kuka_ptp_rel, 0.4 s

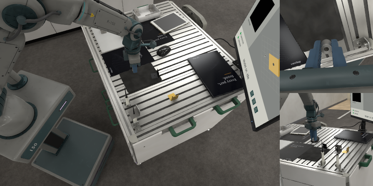R joints -35 41 21 94 -19 49 35, 417 423 139, 1 0 -100, 49 -87 0, 18. Torso joints 554. Camera 633 -35 723, -20 48 -85, 94 35 -2

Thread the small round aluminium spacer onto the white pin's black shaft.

PTP_REL {A1 8.50, A2 -10.13, A3 2.37, A4 6.72, A5 3.94, A6 3.12, A7 -7.63}
GRIP(0.0)
